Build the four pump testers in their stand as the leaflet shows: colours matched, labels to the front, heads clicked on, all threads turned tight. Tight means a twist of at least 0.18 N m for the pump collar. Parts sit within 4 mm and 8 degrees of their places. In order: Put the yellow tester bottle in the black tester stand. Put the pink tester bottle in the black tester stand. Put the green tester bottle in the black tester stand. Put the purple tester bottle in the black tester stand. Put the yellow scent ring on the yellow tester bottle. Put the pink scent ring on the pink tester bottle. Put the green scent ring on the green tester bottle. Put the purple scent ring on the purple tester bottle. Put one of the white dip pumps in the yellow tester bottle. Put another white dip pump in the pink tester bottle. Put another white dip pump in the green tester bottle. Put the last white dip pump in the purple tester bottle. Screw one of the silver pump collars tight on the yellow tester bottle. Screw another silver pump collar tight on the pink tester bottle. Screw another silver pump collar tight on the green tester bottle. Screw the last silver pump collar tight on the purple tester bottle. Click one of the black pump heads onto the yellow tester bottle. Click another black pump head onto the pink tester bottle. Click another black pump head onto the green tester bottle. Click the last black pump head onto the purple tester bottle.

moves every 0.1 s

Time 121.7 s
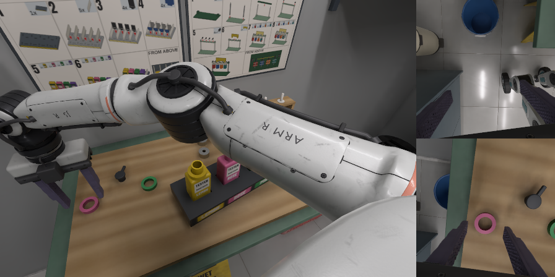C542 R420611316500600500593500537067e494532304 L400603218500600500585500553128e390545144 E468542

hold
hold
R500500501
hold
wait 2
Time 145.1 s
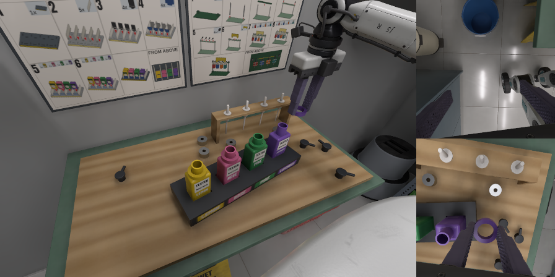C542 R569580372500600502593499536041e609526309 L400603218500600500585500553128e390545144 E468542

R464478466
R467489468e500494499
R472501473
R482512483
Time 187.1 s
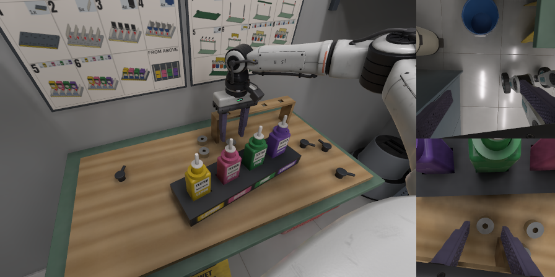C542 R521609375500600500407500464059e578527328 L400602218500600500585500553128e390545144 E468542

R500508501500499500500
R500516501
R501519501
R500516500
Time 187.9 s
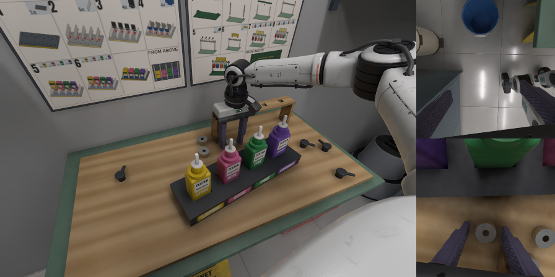C542 R521619375501600500407501463059e577531329 L400602218500600500585500553128e390545144 E468542

hold
R500500500500500501462
hold
hold
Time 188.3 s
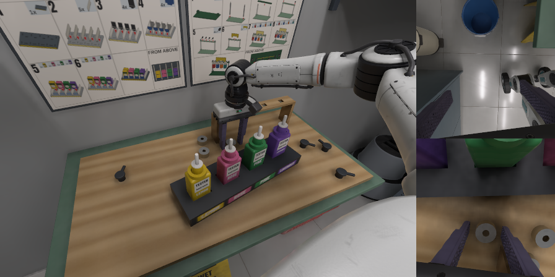C542 R521619375500600500407500463059e578532329 L400602218500600500585500553128e390545144 E468542

hold
hold
hold
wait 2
R500490500e499491500
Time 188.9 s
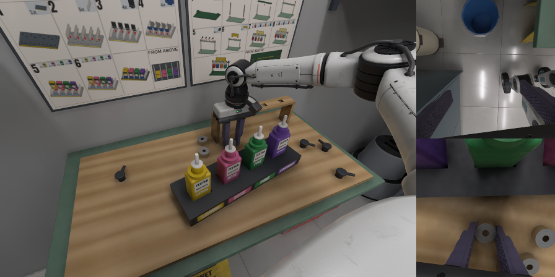C542 R521619375500600500407500463035e578532329 L400602218500600500585500553128e390545144 E468542

R499479499500498500500e501488499
R497469495500496500500
R496464491500494499500
R493460485500493499500
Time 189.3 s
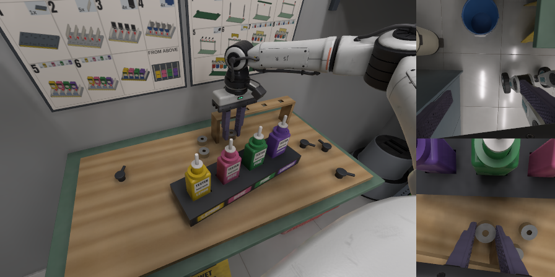C542 R520604372500600501410500457035e579526328 L400603218500600500585500553128e390545144 E468542

R489460478499493500500
R486462472499494500500
R484466468499494500500
R482469466499493500500
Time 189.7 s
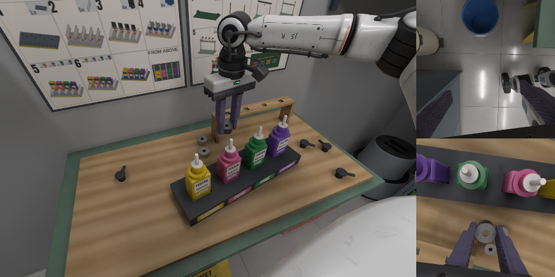C542 R514590361500600501414500449035e581520326 L400603218500600500585500553128e390545144 E468542

R482472464499493500500e495484498
R481474463499493500500
R480476462499493500500
R480478461499494500500
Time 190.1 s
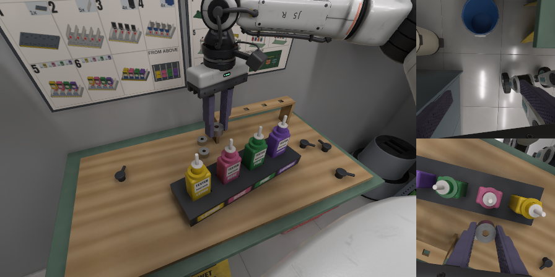C542 R506578345500600500420500440035e579514325 L400603218500600500585500553128e390545144 E468542

R480478460499494500500
R480480459499495500500
R480485461500496500500e483483498
R484498469
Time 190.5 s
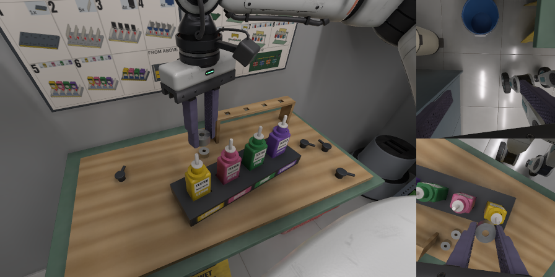C542 R496569326500600501425501434035e572507325 L400603218500600500585500553128e390545144 E468542

R489510478
R494517489
R498517497
R500510500
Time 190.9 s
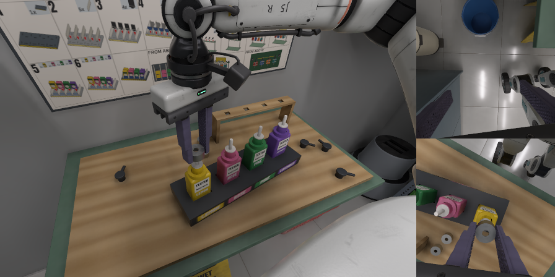C542 R494575321500600500425500434035e569508326 L400603218500600500585500553128e390545144 E468542

hold
hold
hold
R500502501
R500505501
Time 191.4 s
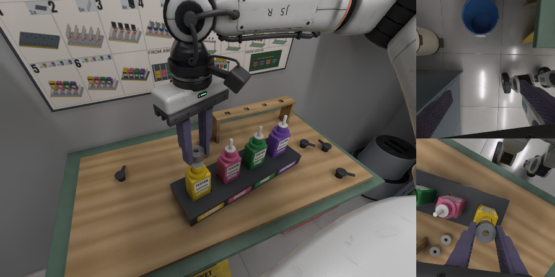C542 R494576322500600500425500434035e569508326 L400603218500600500585500553128e390545144 E468542

R500506501
R500505500
R500505500
R500506500
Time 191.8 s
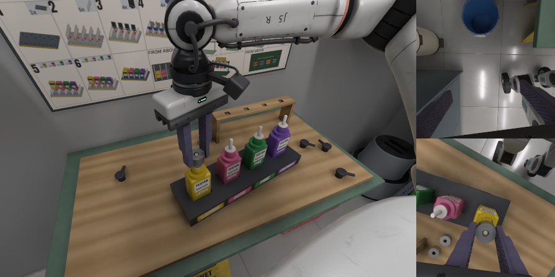C542 R494579322500600500425500434035e569509327 L400603218500600500585500553128e390545144 E468542

R500506500
R500506500
R500506500
R500506500
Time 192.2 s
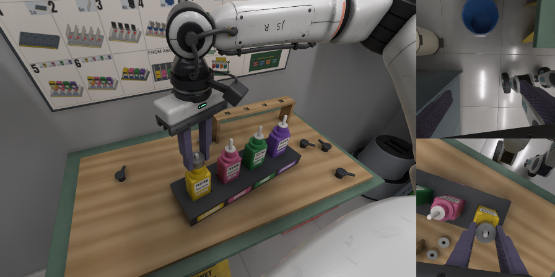C542 R494581322500600500425500434035e569511327 L400603218500600500585500553128e390545144 E468542

R501505500
R501505500
R500506500
R500500500
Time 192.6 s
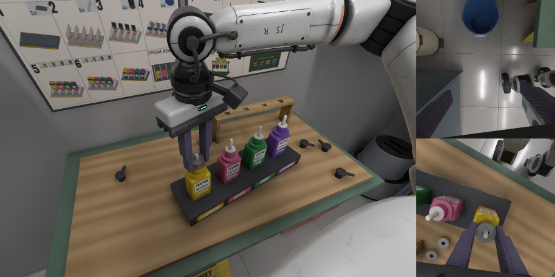C542 R494582322500600500425500434035e569511327 L400603218500600500585500553128e390545145 E468542

hold
hold
hold
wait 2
R500500500499500500500
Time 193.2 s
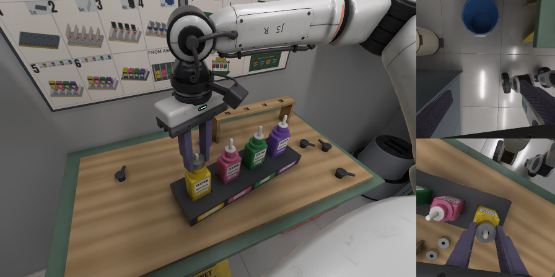C542 R494582322500600500425500434035e569511327 L400603218500600500585500553128e390545144 E468542

R500501500
R500503500
R500504500
hold
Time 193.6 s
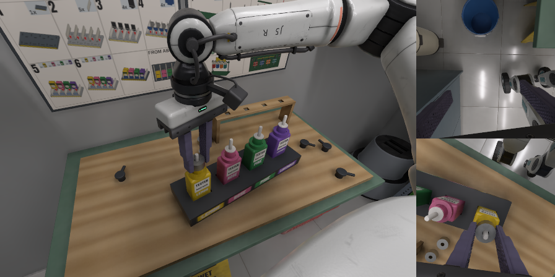C542 R494583322500600499425499434035e569512327 L400603218500600500585500553128e390545144 E468542

hold
hold
R500501500
R500503500
R500504500
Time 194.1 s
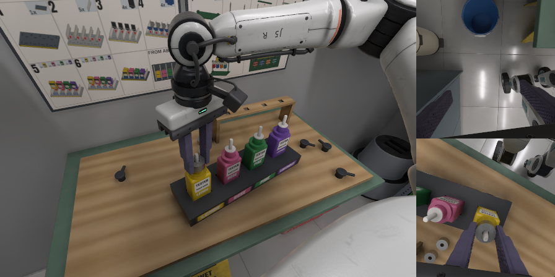C542 R494584322500600500425499434035e569512328 L400603218500600500585500553128e390545144 E468542

hold
hold
R500502500500522500500
R500502500500543500500
R500502500499550500500e499494498
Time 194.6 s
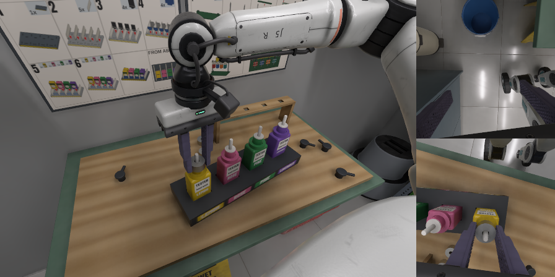C542 R494584322500600500412500452035e569512327 L400603218500600500585500553128e390545144 E468542

R500502500499551500500
R500502500499552500500e499492497
R500502500499552500500
R500502500499552500500
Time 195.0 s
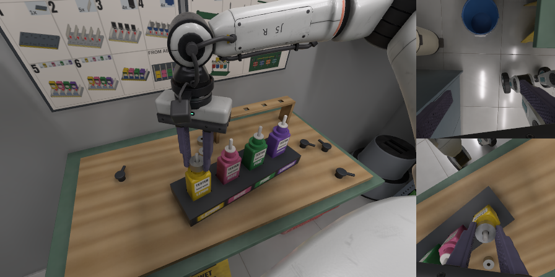C542 R494584322500600500404500527035e569508326 L400603218500600500585500553128e390545144 E468542

R500502500500552500500e499493497
R500502500500552500500
R500502500500551500500
R500502500500551500500e499491497
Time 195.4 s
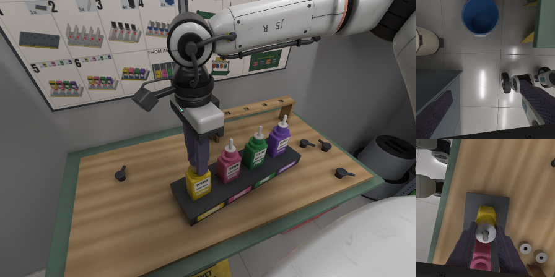C542 R494584322500600500459500591035e568505325 L400602218500600500585500553128e390545144 E468542

R500502500500552500500
R500502500500552500500
R500502500500552500500e499491495
R500502500500552500500
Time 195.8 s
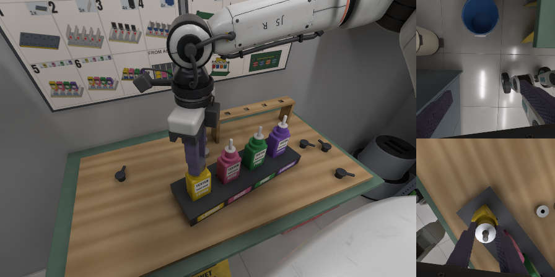C542 R494585322500600500536500593035e567501323 L400603218500600500585500553128e390545144 E468542

R500502500500552500500
R500502500500551500500e498489495
R500502500500551500500
R500502500500552500500e499497499
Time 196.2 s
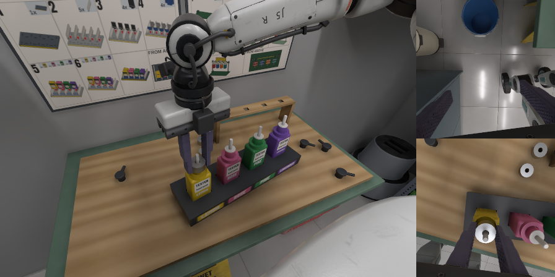C542 R494585322500600500591500542035e566497321 L400603218500600500585500553128e390545144 E468542

R500502500500552500500
R500502500500551500500
R499502500500551500500e500501500
R499502500500552500500
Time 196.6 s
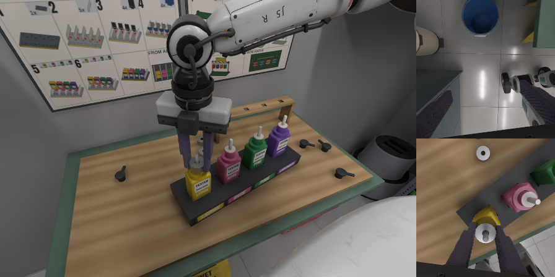C542 R494585322500600500594500466035e566496321 L400603218500600500585500553128e390545144 E468542

R500502501500552500500
R500502500500551500500
R500502500500548500510
R500502500500530500508
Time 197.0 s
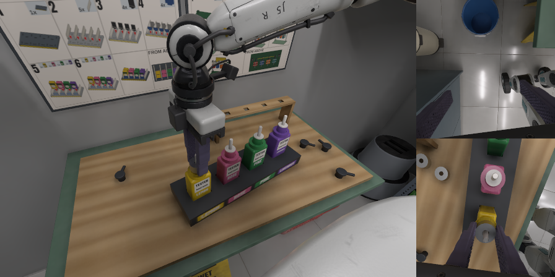C542 R494585322500600500552500414035e565493319 L400602218500600500585500553128e390545144 E468542

R499502500500511500500
hold
hold
hold
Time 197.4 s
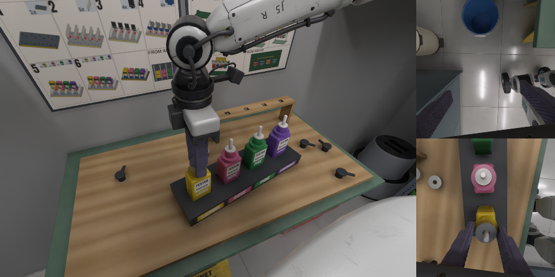C542 R494585321500600499535500406043e565492318 L400602218500600500585500553128e390545144 E468542

R501499500500496500500
R500499500500477500500
R500500500500456500500
R500500501500447501500e504511506
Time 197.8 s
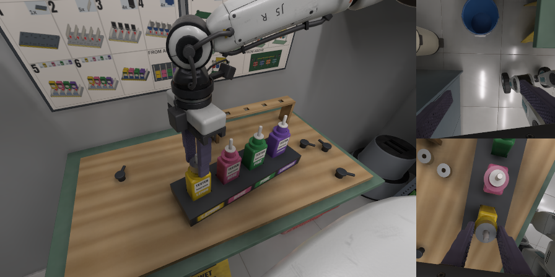C542 R494585321500600499557500418043e566495320 L400602218500600500585500553128e390545144 E468542

R500500501500446501500
R500500500500446500500
R500501500500446500500
R500501500500445501500
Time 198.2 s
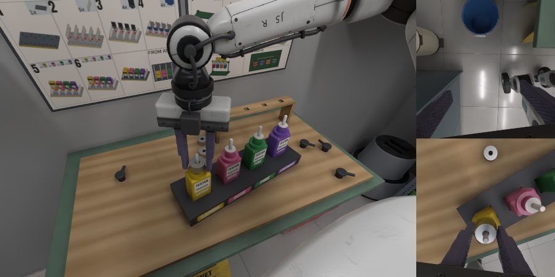C542 R494585322500600499599500486043e567500323 L400602218500600500585500553128e390545144 E468542

R500500500500445501500e502508504
R500500500500446500500
R499500500500446500500
R500500500500446501500
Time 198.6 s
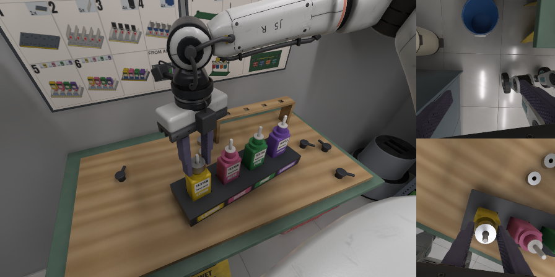C542 R494586322500600499569500572043e568504325 L400603218500600500585500553128e390545144 E468542

R500500500500446501500e503507502
R501500500500445501500
R500500500500445500500
R500501500500446500500e500507503
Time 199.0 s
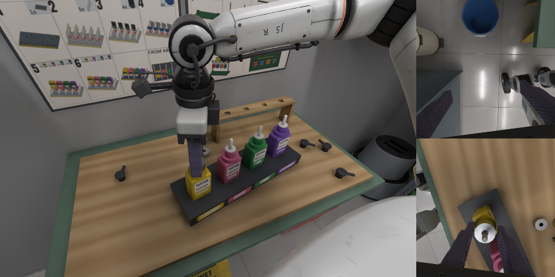C542 R494585322500600499493501600043e569508326 L400602218500600500585500553128e390545144 E468542

R500500500500446501500
R500500499500446501500
R500500500500446500500e500505502
R500500500500446500500
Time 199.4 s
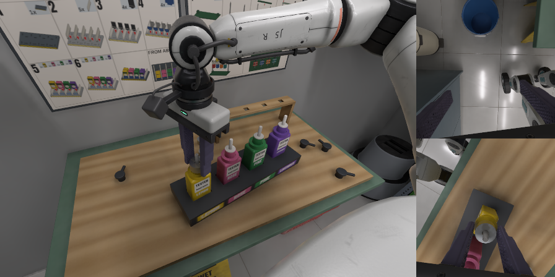C542 R494585322500600499422500562043e569511327 L400602218500600500585500553128e390545144 E468542

R500500500500445500500
R500500500500445500500
R500500500500446501500e500504501
R500500500500446501500
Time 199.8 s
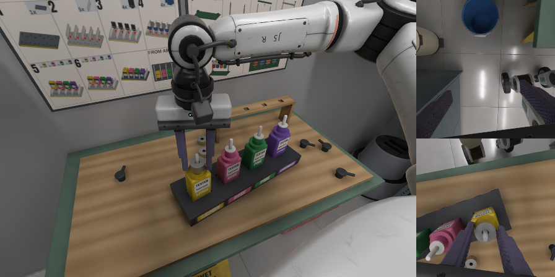C542 R494585322500600499400500494043e569514328 L400602218500600500585500553128e390545144 E468542

R500500500500446500500
R500501500500446500500
R500500500500445501500e500504501
R500500500501445501500
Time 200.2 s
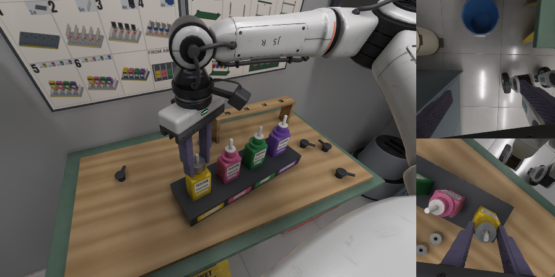C542 R494585322500600499437499422043e569517329 L400603218500600500585500553128e390545144 E468542

R500500500501450500500
R500500500500469500500
R500500500500489500500
hold
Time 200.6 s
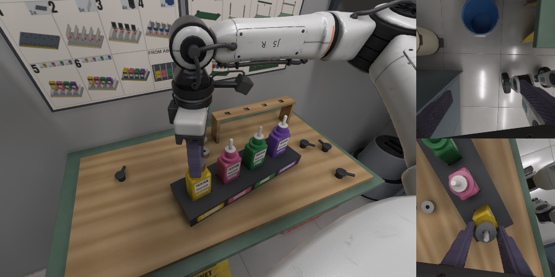C542 R494585322500600499492499400043e569519329 L400603218500600500585500553128e390545144 E468542

R500500500500501500478
hold
R500500500500500500500
hold
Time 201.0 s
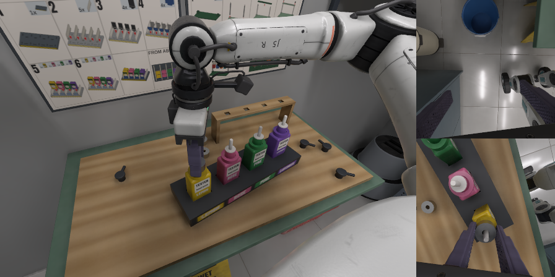C542 R494585322500600499491499400036e569519329 L400603218500600500585500553128e390545144 E468542

hold
hold
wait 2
R500500500500523500500e500496499
R500500500500546500500
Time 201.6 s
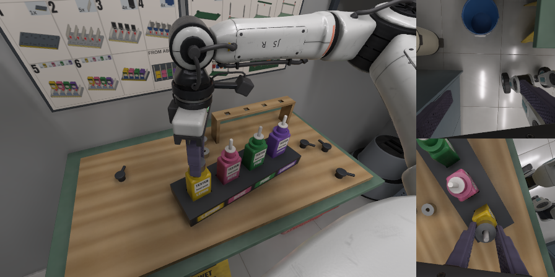C542 R494585322500600500477499403035e569518329 L400603218500600500585500553128e390545144 E468542

R500500500500554500500e500493498
R500500500499555499500
R500500500499555499500
R500500500500554500500e500493498
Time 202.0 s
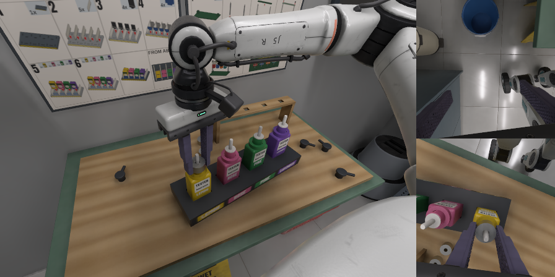C542 R494585322500600499413500451035e569516328 L400603218500600500585500553128e390545144 E468542

R500500499500554500500
R500500499499554500500
R500500500499554500500e500494498
R500500500499555500500
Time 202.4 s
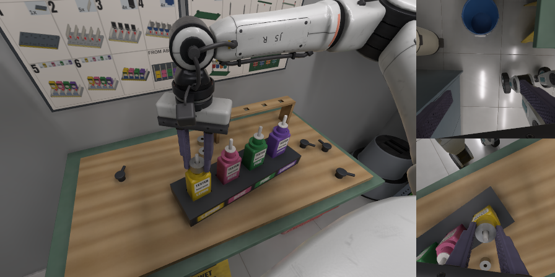C542 R494585322500600499405500531035e569513328 L400603218500600500585500553128e390545144 E468542

R500500500500555500500e499492497
R500500499500554499500
R499500500499554500500
R500500500499555500500e500492497
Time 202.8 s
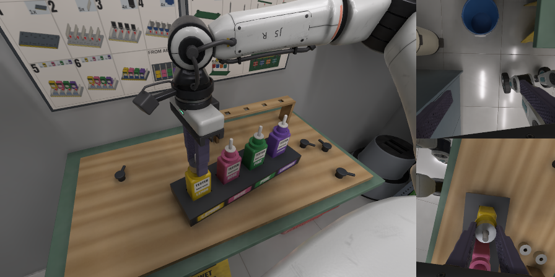C542 R494585322500600500459500591035e569510327 L400602218500600500585500553128e390545144 E468542

R500501500500555500500
R500501499500554500500
R500500499500554500500e499492497
R500500500499554500500
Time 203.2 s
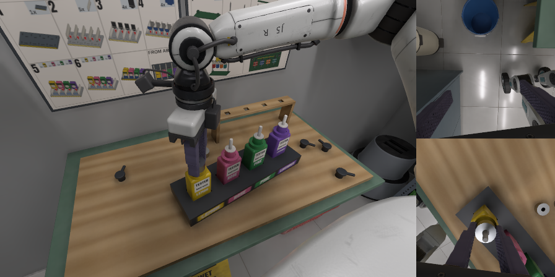C542 R494586322500600500540500592035e568506325 L400602218500600500585500553128e390545144 E468542

R499500500499554500500
R499501500499555500500e497490496
R499501499500555500500
R500500499500554500500
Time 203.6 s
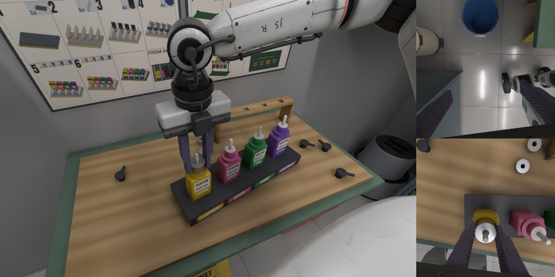C542 R494586322500600500595500532035e567502324 L400603218500600500585500553128e390545144 E468542

R500500500500554500500
R500500500499555500500e498489494
R499500500499555500500
R499500500500554500500
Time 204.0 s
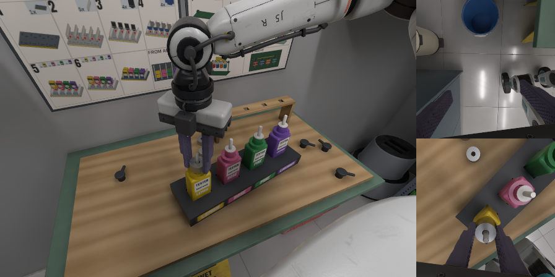C542 R494586322500600499592500460035e566497321 L400602218500600500585500553128e390545144 E468542

R500500500500554500500
R500500500500551500510
R500500500500531500508e497490495
R500500500500511500500
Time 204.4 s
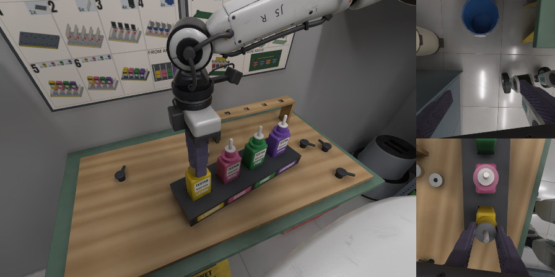C542 R494586322500600499539499408036e565493319 L400602218500600500585500553128e390544144 E468542

hold
R500500500500496500500
R500500500500478500500
R500500500500459500500
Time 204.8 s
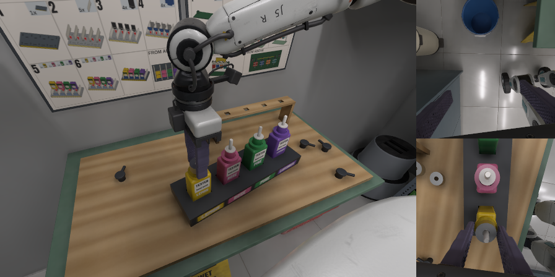C542 R494586321500600499542499409043e565494319 L400603218500600500585500553128e390545144 E468542

R500501500500451500500
R500500501500449501500
R500500500500449501500
R500500500500449501500e502508503
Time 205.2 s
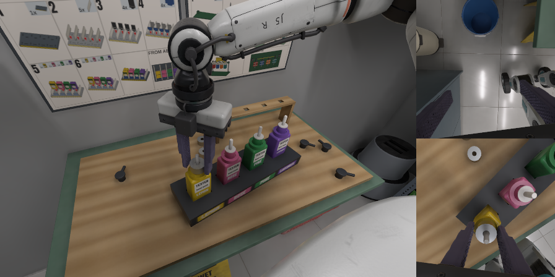C542 R494586322500600499595500470043e567500323 L400603218500600500585500553128e390545144 E468542

R500500500500449500500
R500500500501450500500
R500500500500450501500
R500500500500449501500
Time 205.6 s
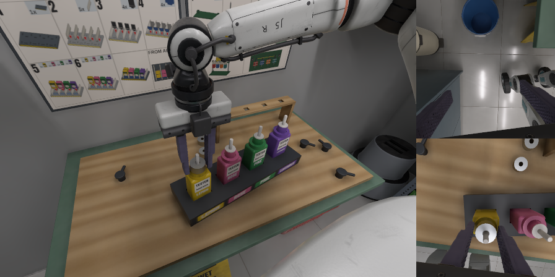C542 R494586321500600499589501546043e568503324 L400602218500600500585500553128e390545144 E468542

R500500500500449501500e501507503
R500500500500449500500
R500500500500450500500
R500501500500450500500e501508503
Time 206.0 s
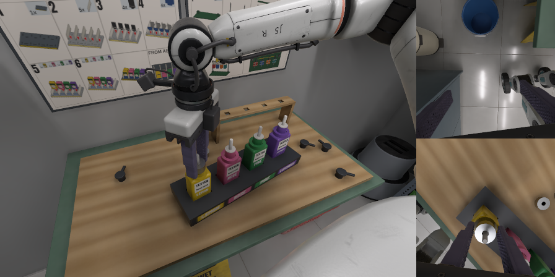C542 R494586322500600499531501595043e568507326 L400603218500600500585500553128e390545144 E468542

R500501500500449501500
R500500500500449501500e501506502
R500500500500450500500
R500500500500450500500
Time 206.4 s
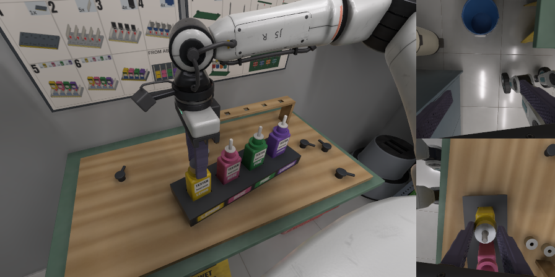C542 R494586322500600499456500590043e569510327 L400603218500600500585500553128e390545144 E468542

R500500500500449500500e501506502
R500500500500452501500
R500500500500471500500
R500500500500490500500
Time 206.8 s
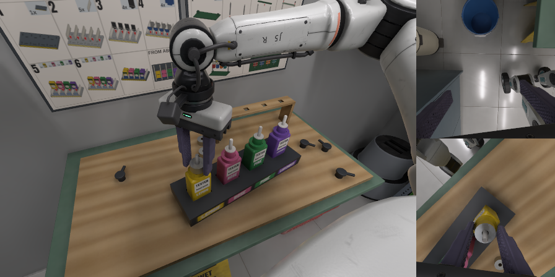C542 R494586322500600499411500546043e569513328 L400603218500600500585500553128e390545144 E468542

hold
R500500500500501500477
hold
hold
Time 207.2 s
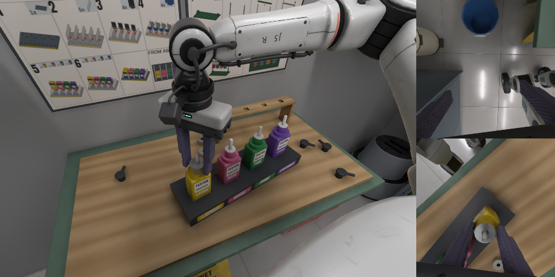C542 R494586322500600499411500545043e569513328 L400603218500600500585500553128e390545144 E468542

hold
hold
hold
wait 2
R500500500500520500500
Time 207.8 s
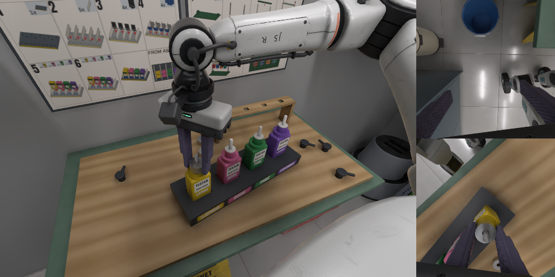C542 R494586322500600499413500549036e569513328 L400603218500600500585500553128e390545144 E468542

R500500500500540500500e499494498
R500500500500547499500
R500500500500547499500
R500500500500547500500e500492497
